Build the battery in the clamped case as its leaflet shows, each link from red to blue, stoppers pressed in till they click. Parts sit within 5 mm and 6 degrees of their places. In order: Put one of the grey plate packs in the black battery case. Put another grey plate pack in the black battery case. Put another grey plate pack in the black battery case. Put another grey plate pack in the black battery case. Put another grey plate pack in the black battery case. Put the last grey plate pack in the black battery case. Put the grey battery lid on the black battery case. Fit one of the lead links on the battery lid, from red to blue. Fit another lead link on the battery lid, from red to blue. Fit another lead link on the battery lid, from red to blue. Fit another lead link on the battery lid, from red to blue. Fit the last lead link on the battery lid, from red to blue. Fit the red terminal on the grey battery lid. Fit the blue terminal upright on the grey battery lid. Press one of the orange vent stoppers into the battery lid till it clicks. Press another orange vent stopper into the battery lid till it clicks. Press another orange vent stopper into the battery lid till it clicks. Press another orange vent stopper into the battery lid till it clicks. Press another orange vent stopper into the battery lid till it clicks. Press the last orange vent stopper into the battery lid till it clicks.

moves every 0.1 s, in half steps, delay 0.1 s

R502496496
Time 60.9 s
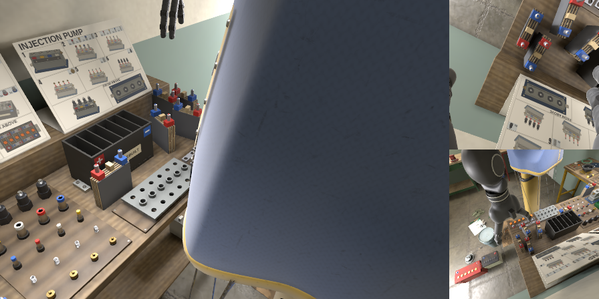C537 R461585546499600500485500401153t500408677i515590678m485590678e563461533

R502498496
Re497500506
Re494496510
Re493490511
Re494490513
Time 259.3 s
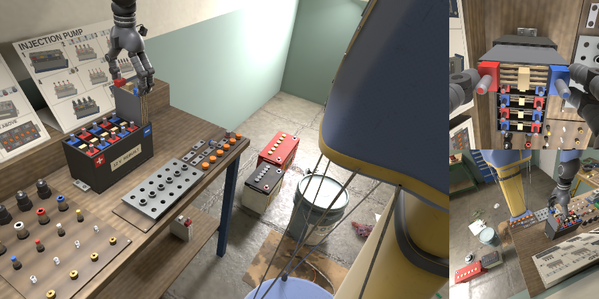C537 R434610479496600503584505446100t500438677i515560679m485560678e514479544

R502546504e470542477
R502562504497500497500e468556478
R504572501e467558474
R508572500499500499500e470560477
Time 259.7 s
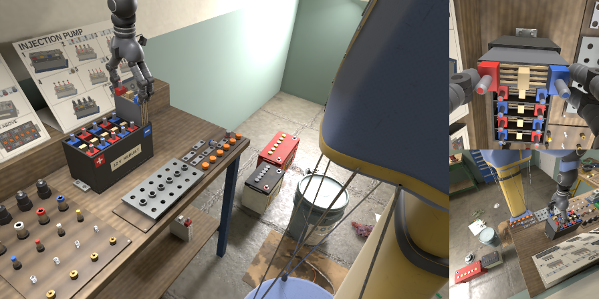C537 R433620479497600502584503446100t500438677i515560679m485560678e512485543

R515566495e471556475
R520556491e474550475
R521542490e478542479
R522534491t500531498i500482498m500481498e481534482
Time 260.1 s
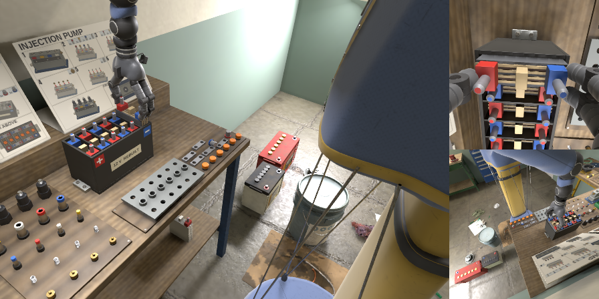C537 R433634479498600502584503446100t500435676i515557679m485557679e509494541

R527518490t500513501i500496500m500496500e483518481
R532512484t500503500i500504500m500504500
R531502485t500504501i500508501m500508501
R525502488t500507501i500509500m500509500
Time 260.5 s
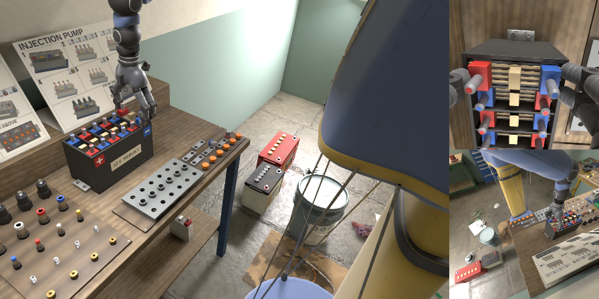C537 R435638478498600501584503446106t500424675i515552679m485552678e509496541

hold
R511502494t500512502i500502500
Rt500514503
Rt500517503
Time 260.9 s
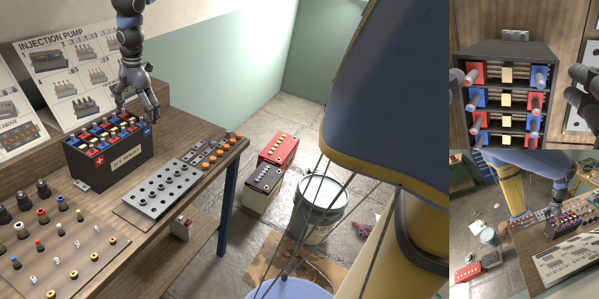C537 R437638477498600501584502446118t500420674i515561679m485561678e509496542

Rt500519503
Rt500521503
Rt500519503i500505500m500505500
R508502497t500521503m500506500
R507502498t500523503i500505499
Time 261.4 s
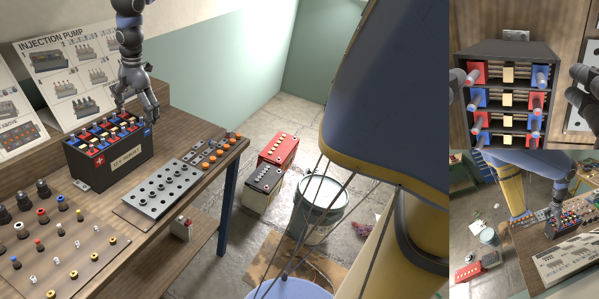C537 R437638477498600501584503446119t500423675i515563679m485563679e509496542

R501500501t500524502
R497496503t500524502
R497476503t500523501
R503456494
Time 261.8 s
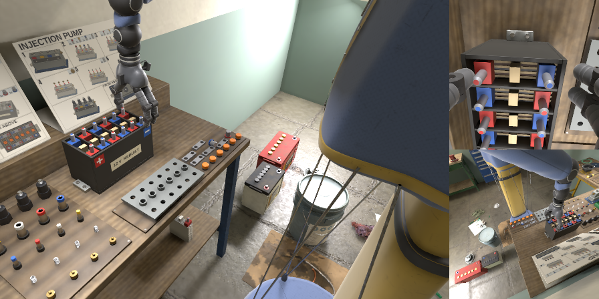C537 R435638478498600501584502446112t500432677i515567678m485567678e509496541

R522444471
R543450447t500499500
R558462422499498499500t500486500e477484467
R567478407t500484499e469494460
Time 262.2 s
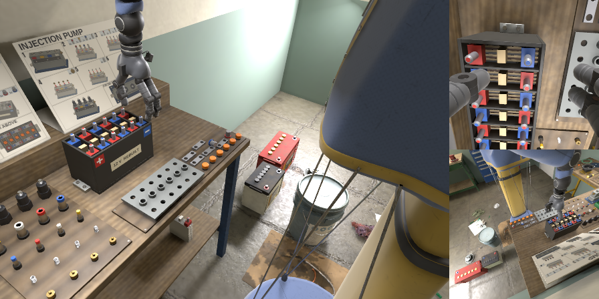C537 R440627470497600501584503446099t500446678i515567678m485567678e510491542

R570496404t500489499e464510454
R569514408t500493499i500502500m500502500e459528450
R562540418t500487500i500511500m500511500e456546447
R554564432499500499500t500479500i500519500m500518500e458558449
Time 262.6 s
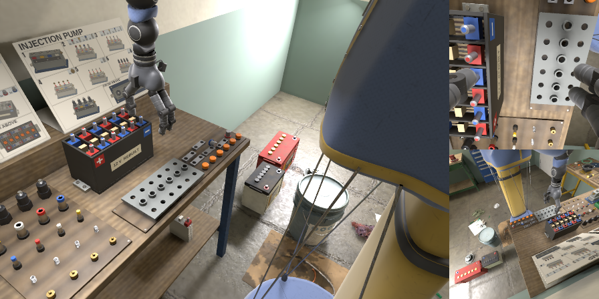C537 R454627451498600501585502447115t500431677i515568678m485568679e505490535

R547588442t500486501m500516500
R540600450499500499500t500493500m500509499
R537608455499500499500t500497500
R535608461t500498499i500501500e474592455
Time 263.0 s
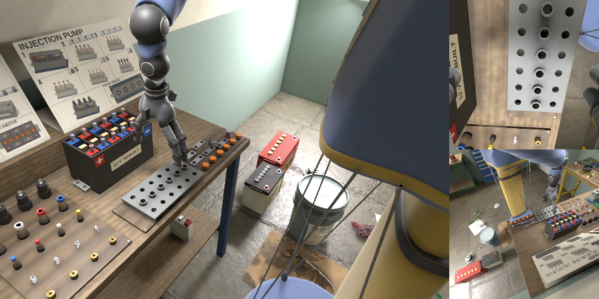C537 R461643440499600501585501447150t500414677i515586678m485586678e498503528

R529588470e479572461
R519558480
R513530490
hold
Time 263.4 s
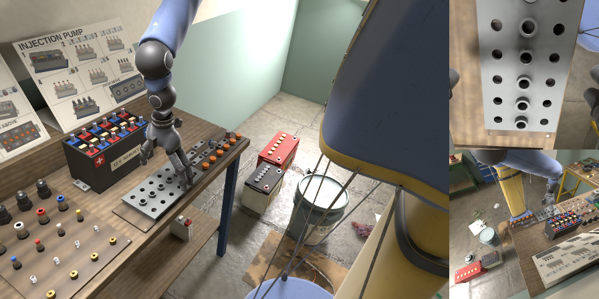C537 R467662433500600500585500447152t500412676i515587678m485586678e495517521

hold
hold
R501512501t500503501i500498501m500498501
R501526501499500499500t500508502i500494502m500494502
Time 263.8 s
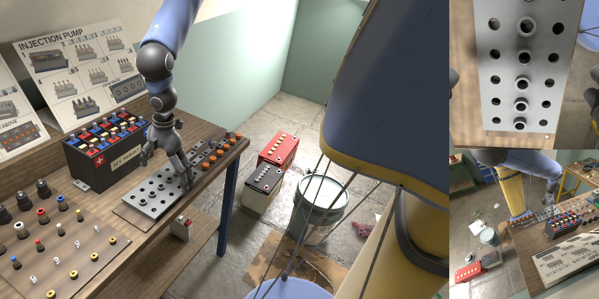C537 R467663432499600500585501447152t500412676i515587678m485586678e495518521

R503542500t500504501i500498501m500497501
R503546500t500508502i500494502m500494502
R504542498t500512503i500490502m500490502
R501528501t500512503i500490502
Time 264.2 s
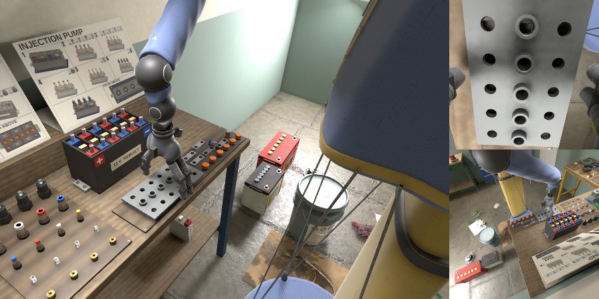C537 R467671432500600500585499447139t500420679i515582680m485581680e495524520

R503514500t500492498i500505498m500506498
Rt500488496i500508497m500509497
Rt500487495i500508497
Rt500503499i500499499m500499499
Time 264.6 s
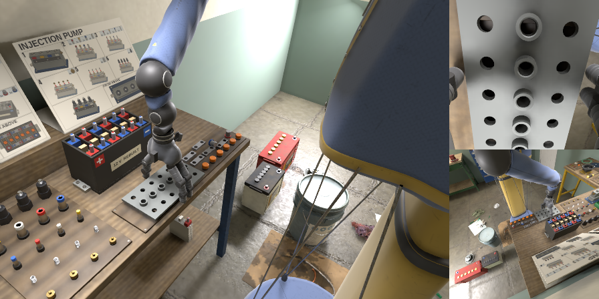C537 R467674432500600499585500447146t500415677i515583679m485583678e495527519

Rt500516500i500488500m500488500
Rt500517501m500488500
R503500503t500510500i500489500m500488500
Rt500498501i500499501m500499501
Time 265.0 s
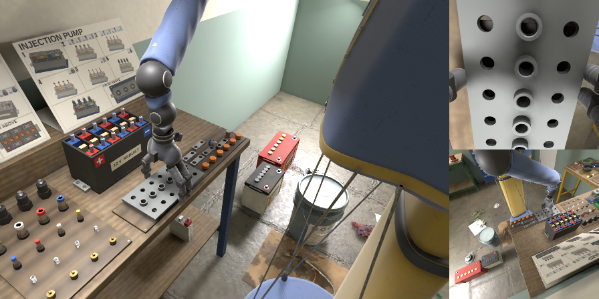C537 R467674432500600499585500447130t500424676i515576678m485576678e495527519

Rt500505503i500494502m500494502
Rt500514504i500490503m500490503
Rt500516503i500488502m500489502
Rt500517502i500486502m500486502
hold
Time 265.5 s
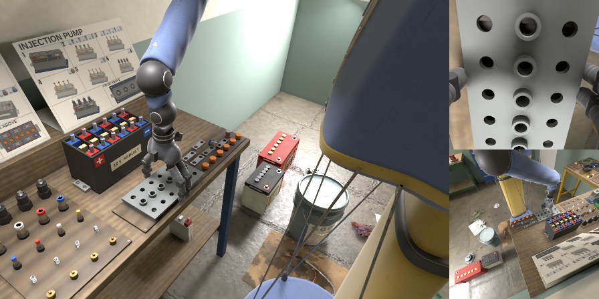C537 R467674432500600500585500447129t500424677i515575679m485575679e495527520

hold
R503496500
R503486500
R499464501e491476489
R494440506e491454495
R485414510
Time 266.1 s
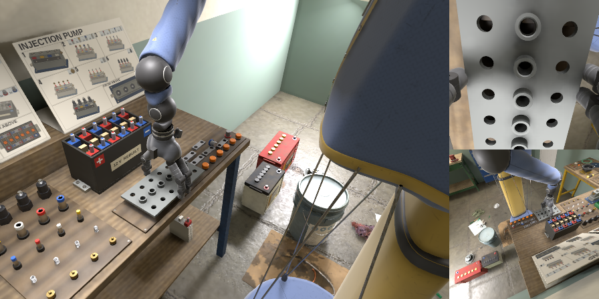C537 R466669432500600500585500447129t500424677i515575679m485575679e495525520

R478400515
R468392519
R464394523
R458398526e501430499
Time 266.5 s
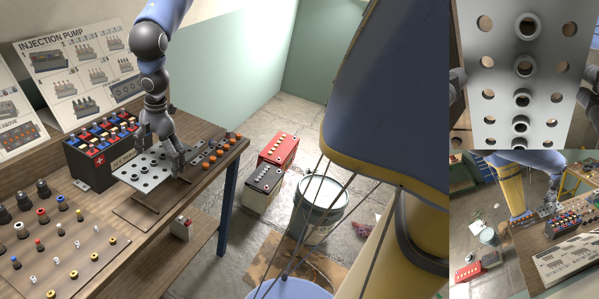C537 R461649436500600499585500447129t500424677i515575679m485575679e496510524

R454404528e501432496
R445418531e500446492
R437434537e498462490
R425456544e494478486
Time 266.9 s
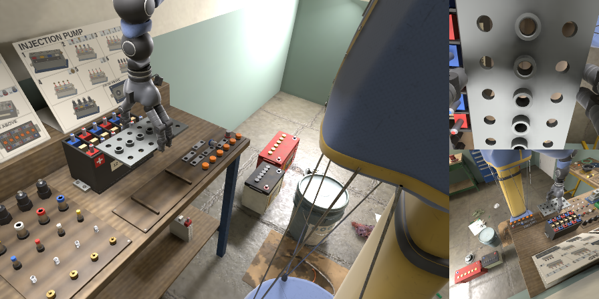C537 R450631441500600500585500447129t500424677i515575679m485575679e499495527

R415478549e488496480
R409500554e481510471
R408514553e474524461
R419524547e474528461
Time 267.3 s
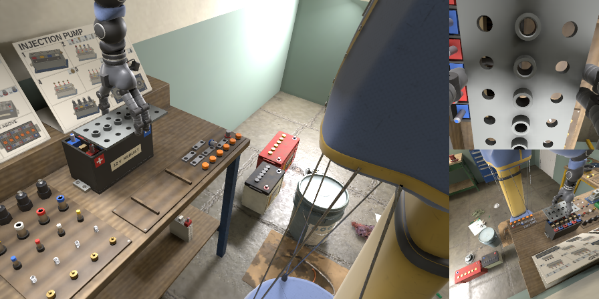C537 R432627452501600499585499447129t500424677i515575679m485575679e499492526

R436528538
R462524525
R485516513
R500508506
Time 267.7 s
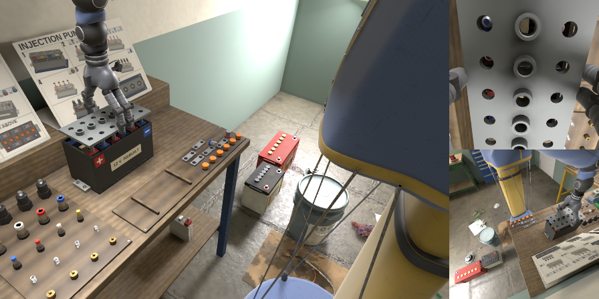C537 R419632458501600499585499447129t500424677i515575679m485575679e496496522

hold
R504500501500500503500
hold
hold
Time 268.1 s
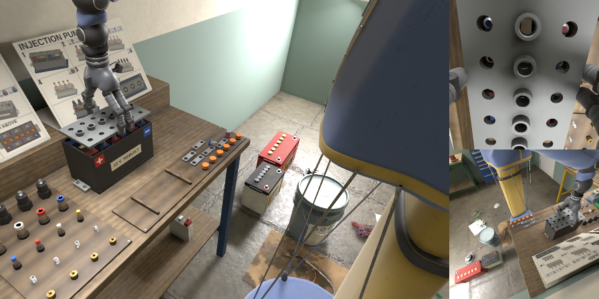C537 R419633458500600499585500447129t500424677i515575679m485575679e496496523

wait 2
R503500500
R501504501
R503510503501500499500
R504514501
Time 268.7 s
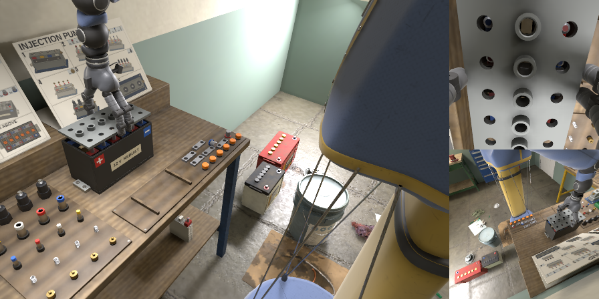C537 R419634458500600499585500447129t500424677i515575679m485575679e496497523

R503512500
R503508500
hold
R504500501
